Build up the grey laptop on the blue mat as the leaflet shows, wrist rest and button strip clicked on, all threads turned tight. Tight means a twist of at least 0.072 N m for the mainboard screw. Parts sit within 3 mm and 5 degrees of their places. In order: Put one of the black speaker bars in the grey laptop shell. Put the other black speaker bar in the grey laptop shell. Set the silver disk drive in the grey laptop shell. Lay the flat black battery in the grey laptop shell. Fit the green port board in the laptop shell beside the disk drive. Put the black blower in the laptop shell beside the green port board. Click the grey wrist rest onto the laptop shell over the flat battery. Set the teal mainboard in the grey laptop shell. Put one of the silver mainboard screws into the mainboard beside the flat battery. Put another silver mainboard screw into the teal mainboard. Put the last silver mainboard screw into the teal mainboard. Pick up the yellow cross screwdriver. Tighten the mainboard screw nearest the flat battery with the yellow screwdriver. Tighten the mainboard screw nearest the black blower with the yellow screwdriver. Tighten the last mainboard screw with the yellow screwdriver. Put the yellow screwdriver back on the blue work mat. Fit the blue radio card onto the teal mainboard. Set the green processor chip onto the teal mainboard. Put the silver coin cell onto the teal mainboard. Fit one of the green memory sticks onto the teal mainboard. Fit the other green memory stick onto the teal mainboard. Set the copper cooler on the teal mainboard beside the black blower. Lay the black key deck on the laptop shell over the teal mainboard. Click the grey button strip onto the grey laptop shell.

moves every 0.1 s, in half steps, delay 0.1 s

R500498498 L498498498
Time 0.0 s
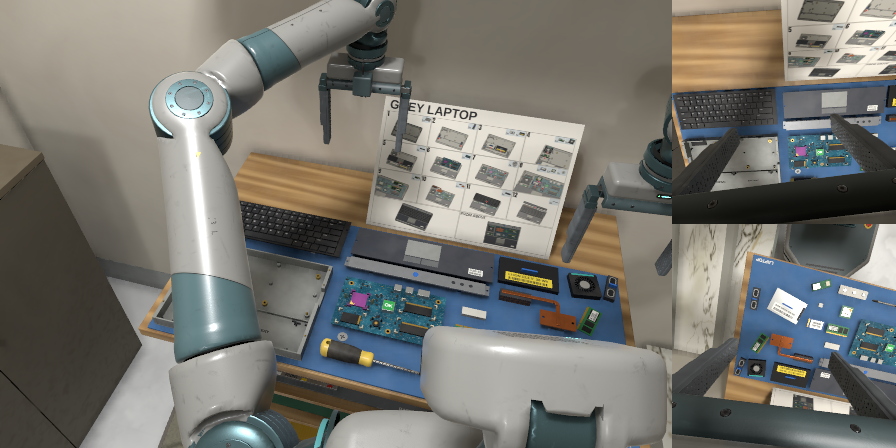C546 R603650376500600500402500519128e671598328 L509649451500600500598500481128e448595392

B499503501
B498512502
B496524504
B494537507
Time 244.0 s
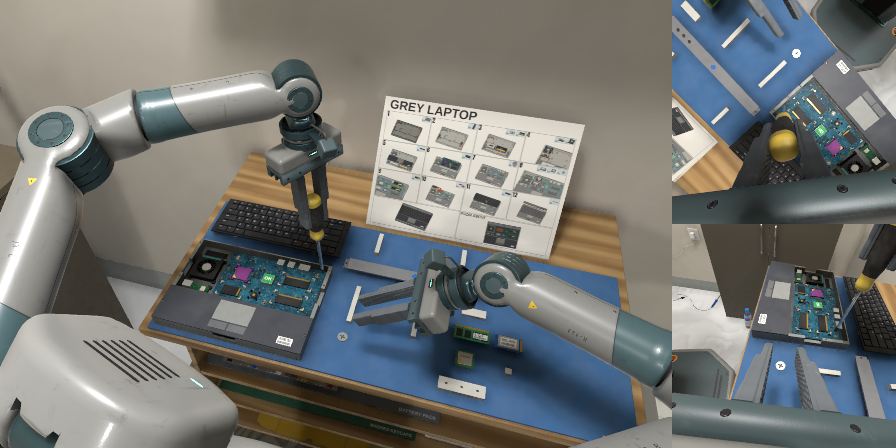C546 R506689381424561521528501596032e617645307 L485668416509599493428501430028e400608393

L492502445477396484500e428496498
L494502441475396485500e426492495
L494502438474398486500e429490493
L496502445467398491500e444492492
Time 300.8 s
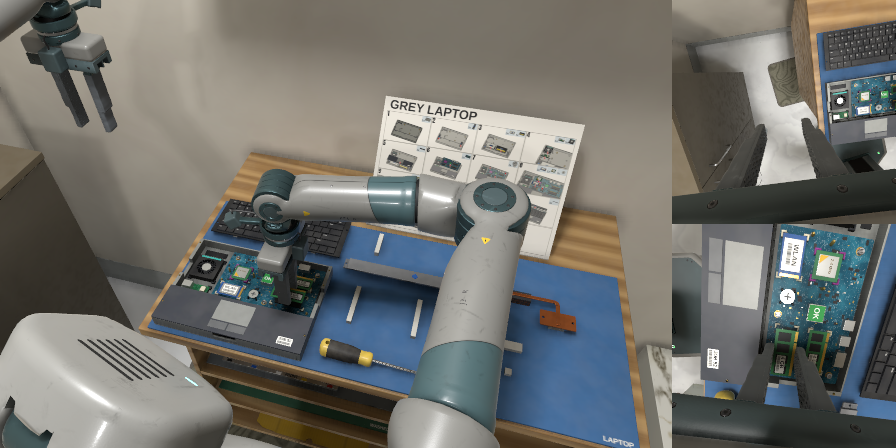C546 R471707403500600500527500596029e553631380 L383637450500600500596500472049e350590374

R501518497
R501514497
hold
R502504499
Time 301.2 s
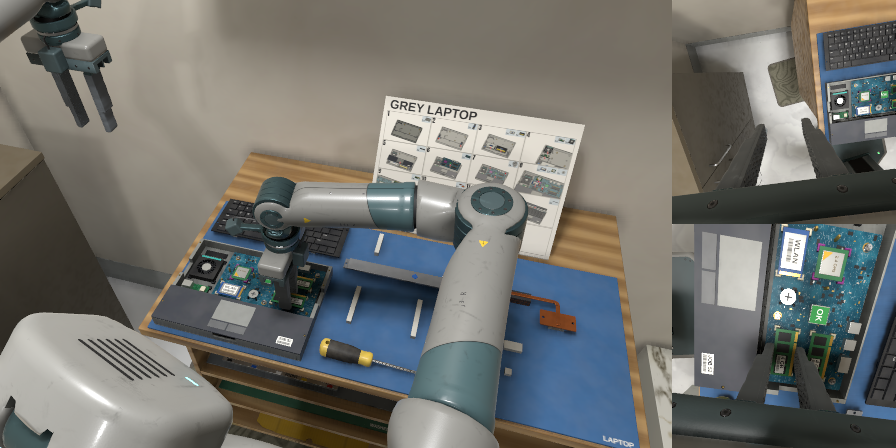C546 R471711403500600500527500596029e553633380 L383637450500600500596500472049e350590374

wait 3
R501500497500500500510
R501500497500500500506
hold
hold
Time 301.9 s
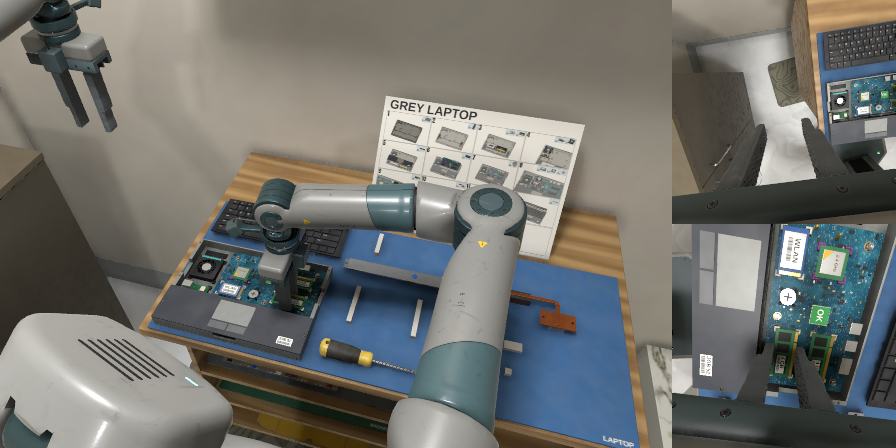C546 R471712403500600500527500596029e553634380 L383637450500600500596500472049e350590374

hold
R502498499
R502480499
R502448499
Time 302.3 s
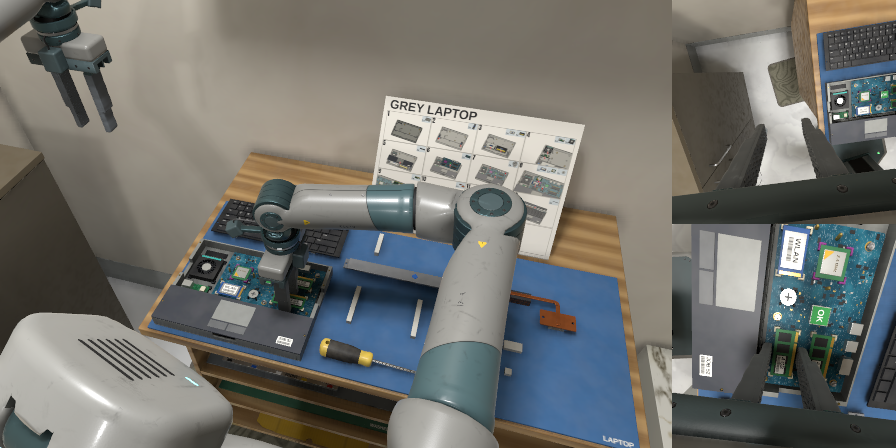C546 R471712403500600500527500596035e552634380 L383637450500600500596500472049e350590374

R518422498
R548410492
R586426487
R618456485
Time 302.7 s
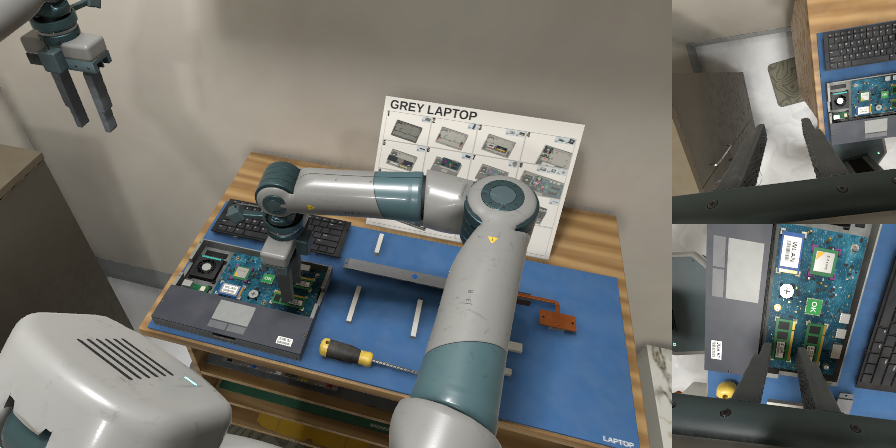C546 R475701403500600500527500596035e555629379 L383637450500600500596500472049e350590374

R640484484500500500515e613498435
R648502483e616504425
R650508482
R650508482
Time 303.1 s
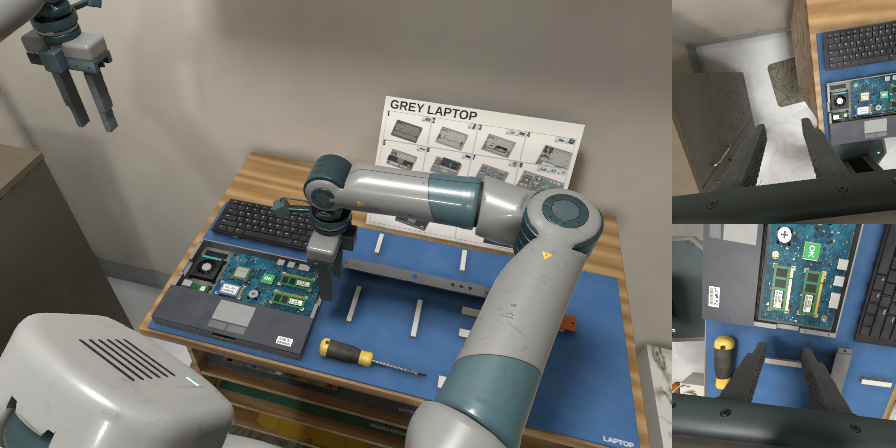C546 R496698401499600501527499596050e572627369 L384637450500600500596500472049e350590374

R650508482499500498500
R652510481
R650510482
R652510481e583516402
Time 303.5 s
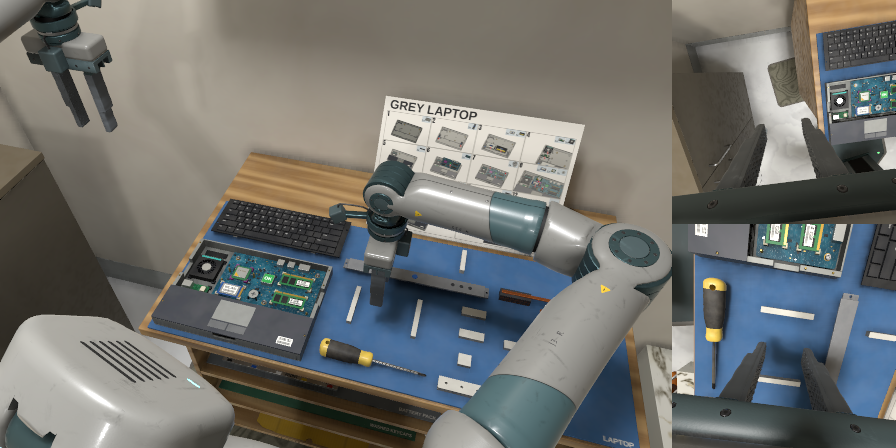C546 R520699399499600500527500596050e590629355 L384637450500600500596500472049e350591374

R650508482e573512404
R650508482
R650508482
R650510482
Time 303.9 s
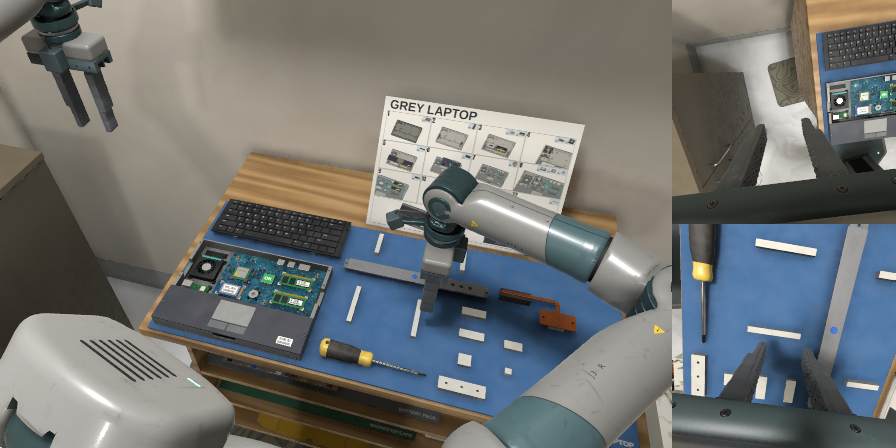C546 R544701397499600500527500596050e603632339 L384637450500600500596500472049e350590374

R650510482
R650508482
R648508483e531510425
R648508483e526504431
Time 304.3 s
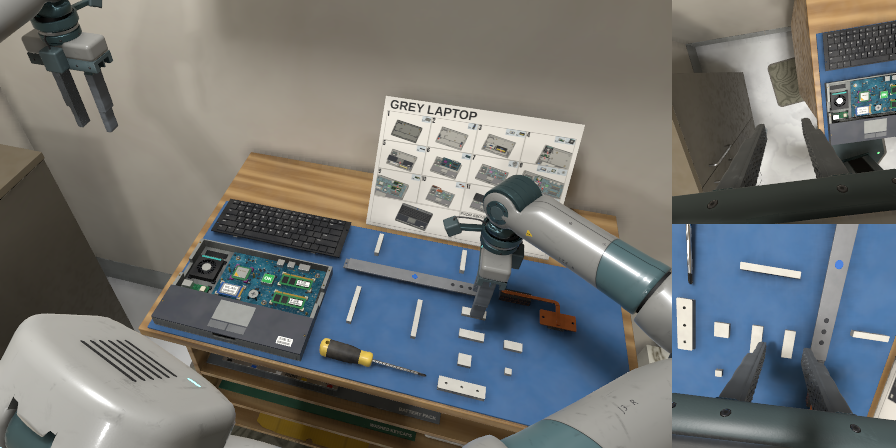C546 R568703395499600500527500596050e612635323 L384637450500600500596500472049e350590374

R647508484e521508439
R643506482e517510447
R625506485e512508460
R597504487
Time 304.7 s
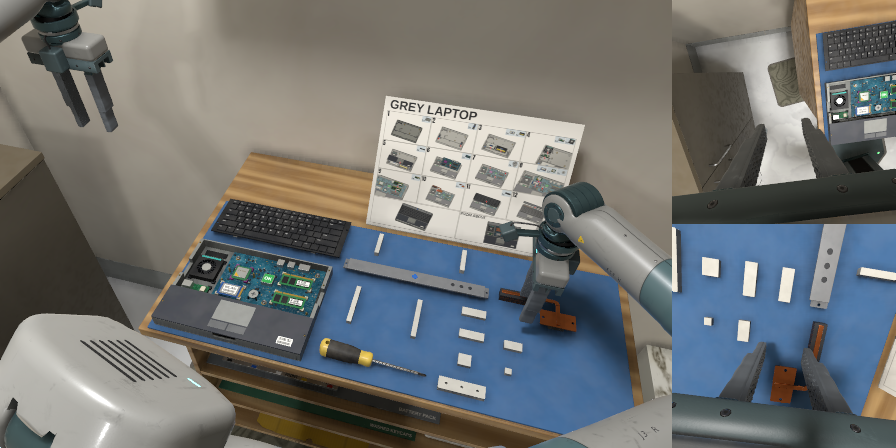C546 R591704392499600500527500596050e616636312 L384637450500600500596500472049e350590374

R562502492
R531500496
hold
hold
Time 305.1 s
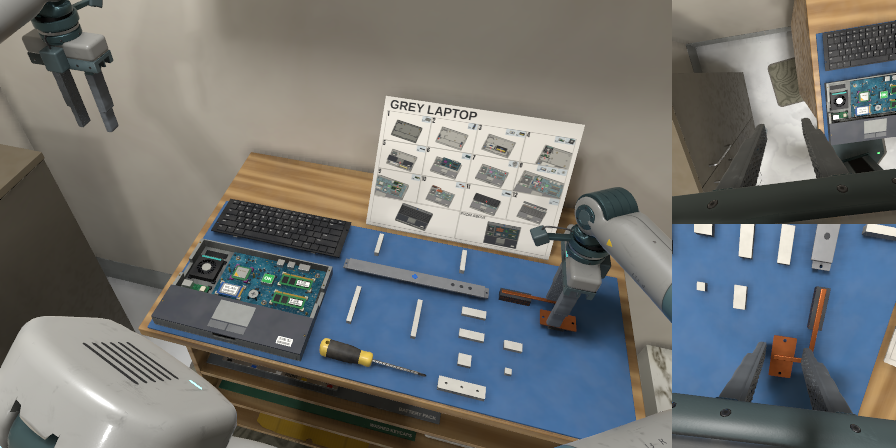C546 R601705391500600500527500596050e617637307 L384636450500600500596500472049e350591374

hold
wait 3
R494496499
hold
hold
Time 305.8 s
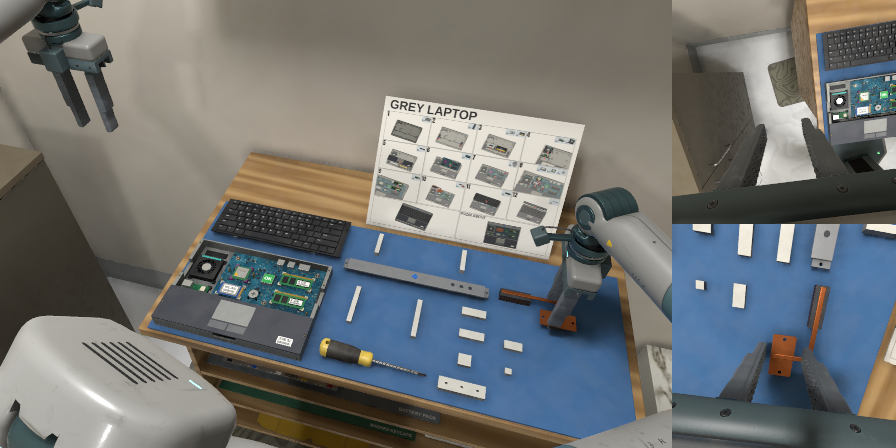C546 R601705392500600500527500596050e617637307 L384637450500600500596500472049e350591374

R496496498
hold
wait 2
R499512498
R498528497
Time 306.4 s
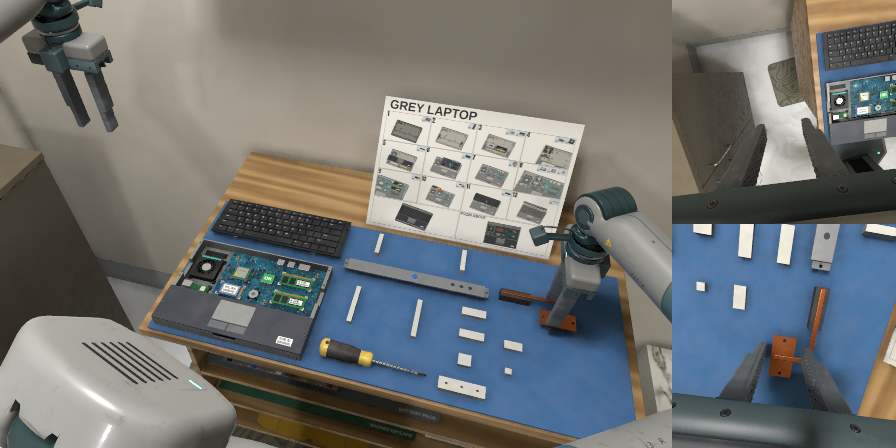C546 R601705391500600500527500596050e617637307 L384637450500600500596500472049e350591374

R498538497
R498538497
R499524498
R499512498500500500500
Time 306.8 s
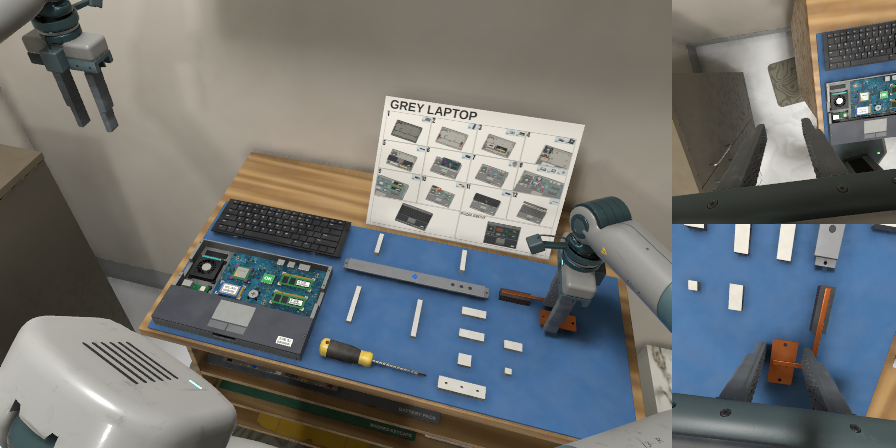C546 R601711391500600500527500596050e617638307 L384637450500600500596500472049e350591374

hold
hold
hold
R499498498500500500478
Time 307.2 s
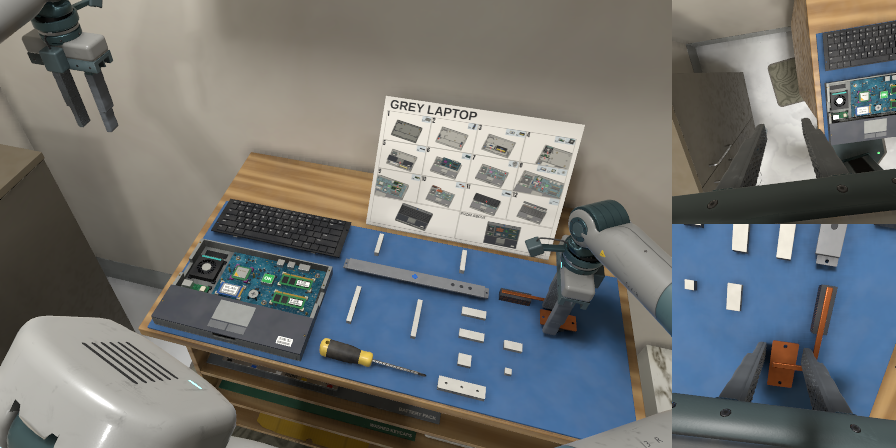C546 R601712391500600500527500596050e617639308 L384637450500600500596500472049e350591374

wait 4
R496496498500500500504
hold
hold
hold
R499496498
hold
hold
hold
R499464498
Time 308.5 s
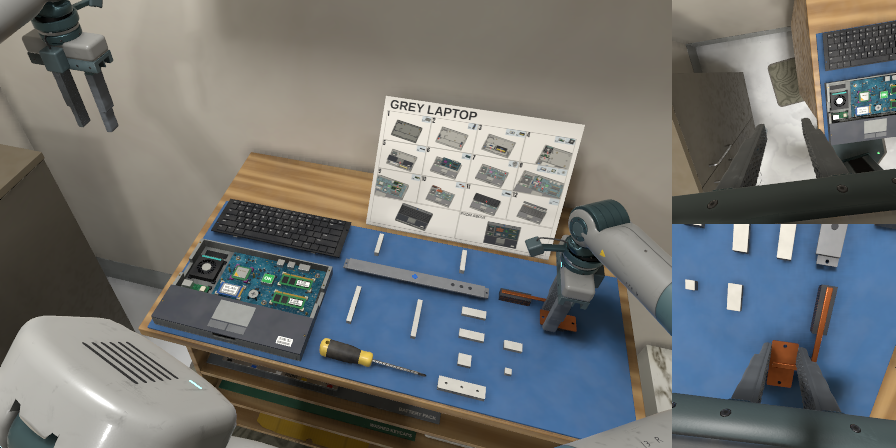C546 R601712391500600500527500596035e617639308 L384637450500600500596500472049e350591374

R494430499
R478396503
R456388506
R418412515
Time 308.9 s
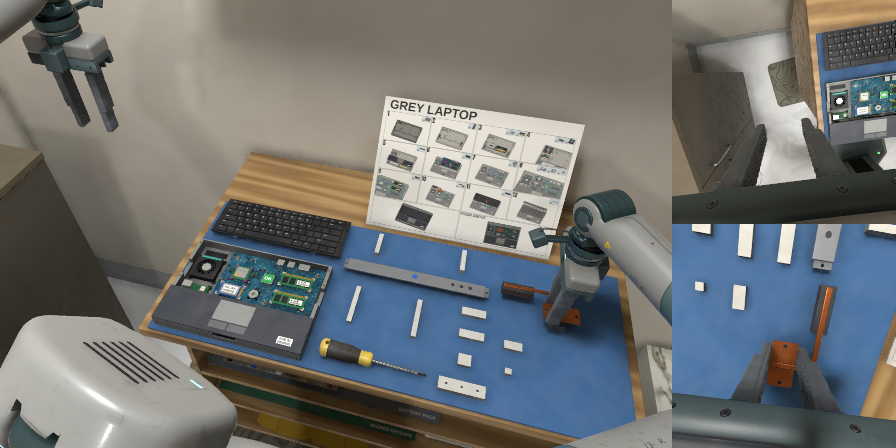C546 R601704391500600500527500596035e617637307 L384637450500600500596500472049e350591374

R387448522e480474562
R363482526e475476573
R352498528e470482581
R349504528e465488587
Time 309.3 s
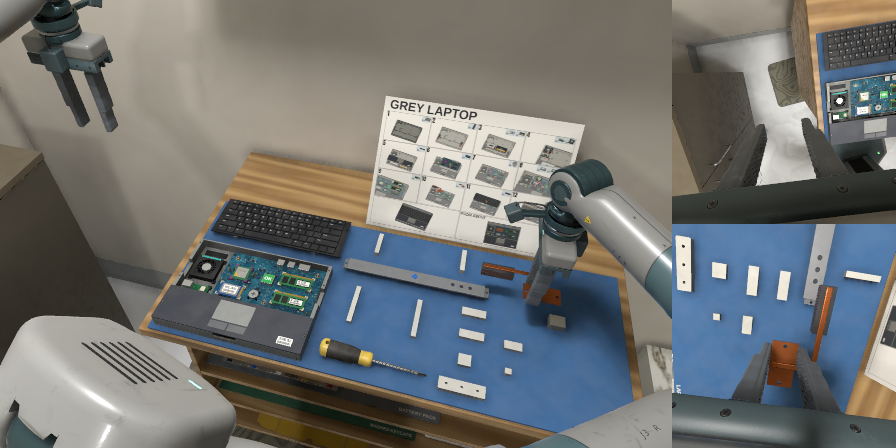C546 R586694394500600500527500596035e615633315 L384636450500600500596500472049e350591374

R347506527e460488590
R348506526
R348506526
R348506529
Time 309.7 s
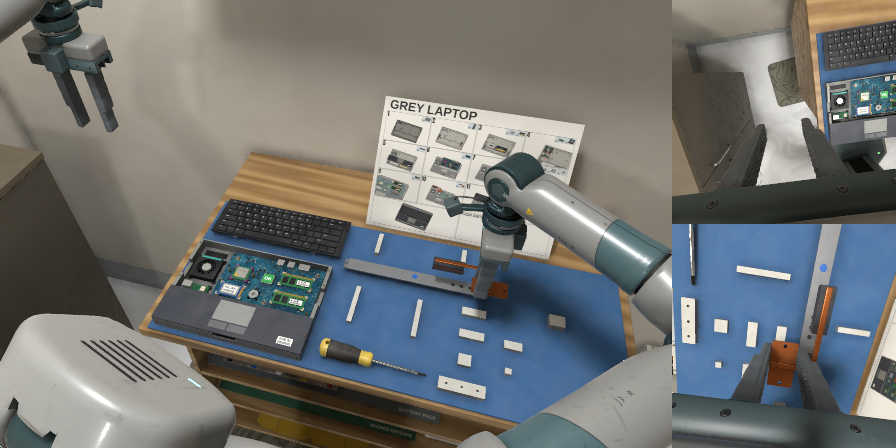C546 R562695399501600499527500596035e609631328 L384637450500600500596500472049e350591374

R348506529
R349508528
R349508528e417494605
R349506528e410492603
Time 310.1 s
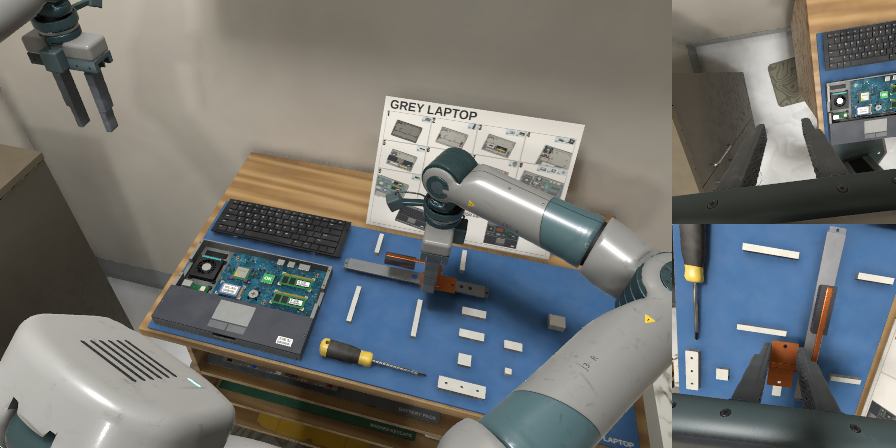C546 R538696404500600499527500596035e599630344 L384637450500600500596500472049e350590374

R349506528e404492600
R349506528e397496597
R349508528e389496593
R349506528
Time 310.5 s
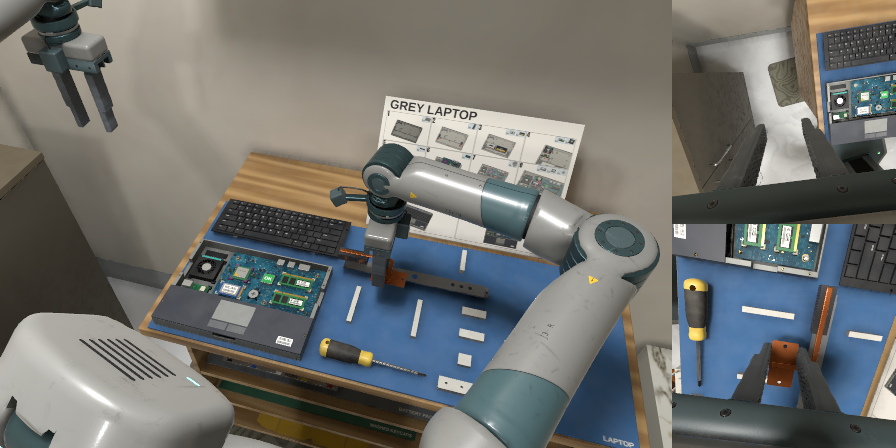C546 R515698408500600499527501596035e584628360 L384637450500600500596500472049e350590374

R351508527
R351506527
R351506527
R349506528
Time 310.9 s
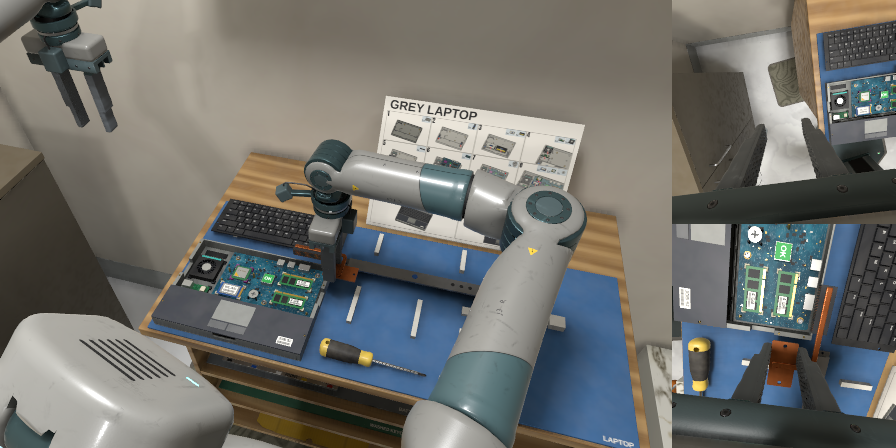C546 R491699413500600499527501596035e566628373 L384637450500600500596500472049e350590374

R349506528
R349506528
R352506528503500501500
R358506527
